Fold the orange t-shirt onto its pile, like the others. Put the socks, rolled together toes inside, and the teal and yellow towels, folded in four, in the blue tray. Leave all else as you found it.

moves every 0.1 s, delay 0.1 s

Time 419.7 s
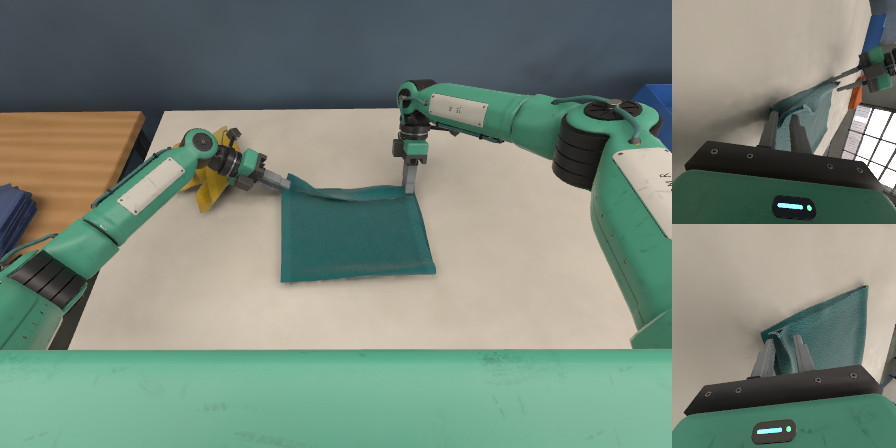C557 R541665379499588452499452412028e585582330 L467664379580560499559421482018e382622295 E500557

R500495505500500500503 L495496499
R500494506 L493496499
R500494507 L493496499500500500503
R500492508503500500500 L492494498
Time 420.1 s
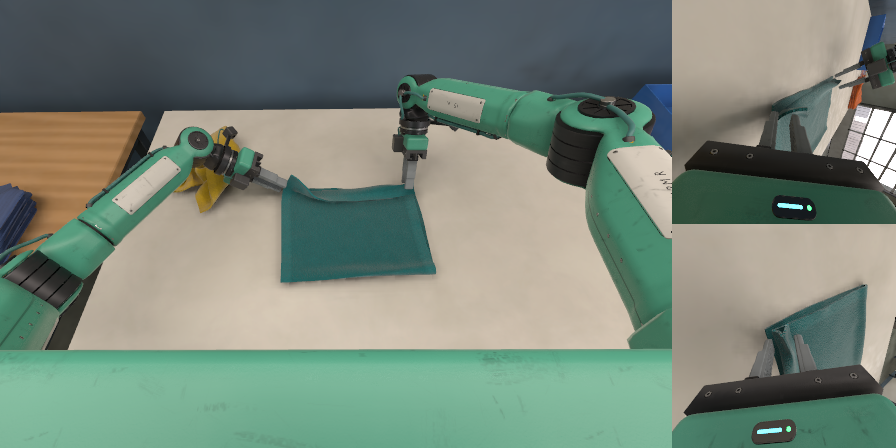C557 R541663381499588452499452412031e583581330 L464663379580560499559422482018e380621295 E500557

R501490509506500500500 L491491498501500500503
R501488509507500500500 L491489497
R501487509507499500508 L491488496500500501507
R499483504507494502500 L493484492497498506500e488487502
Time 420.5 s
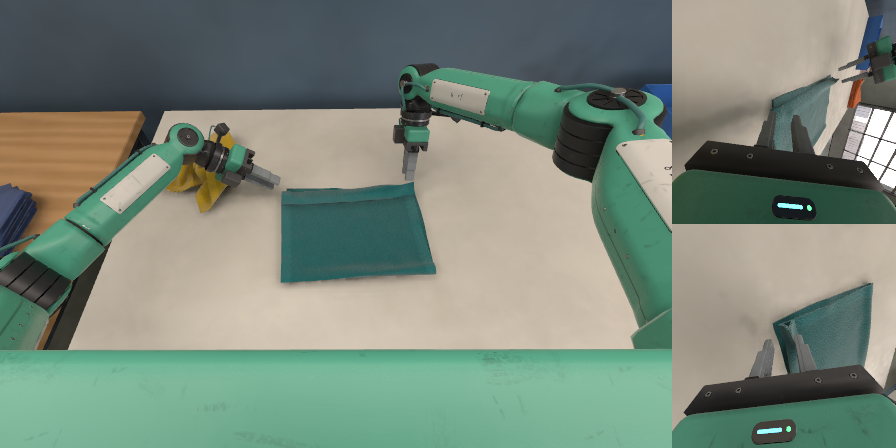C557 R541659386500591459499459409031e584578331 L460660378580560500559422481029e377620293 E500557

R497480499507489504512 L497478488495495511507e484481504
R497477497506487505500 L498475486495494513500e485479505
R497476496506487505505 L499475484495494513508
R497476497507487504500 L498475485494495513500
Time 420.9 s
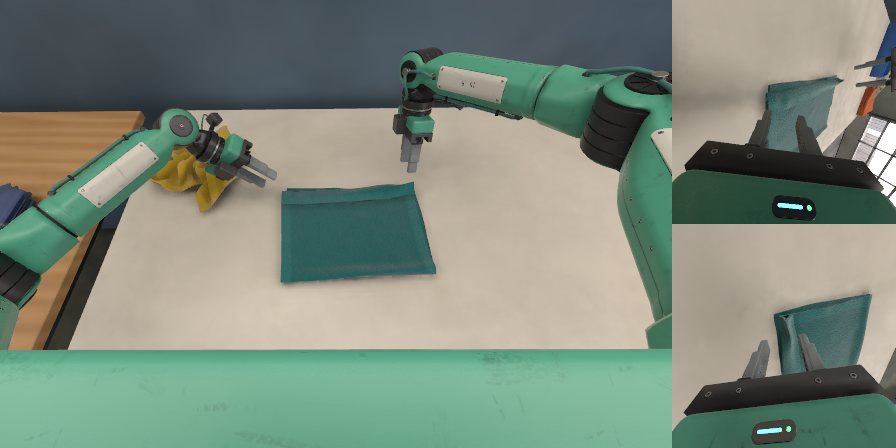C557 R540650386500595468516469406049e590572330 L458651373569572501572431491044e371613294 E500557

R497479497506488504500 L498477486494495512500
R498486498503492503500 L499485491497497508500
R500495498501497501500
L500499499
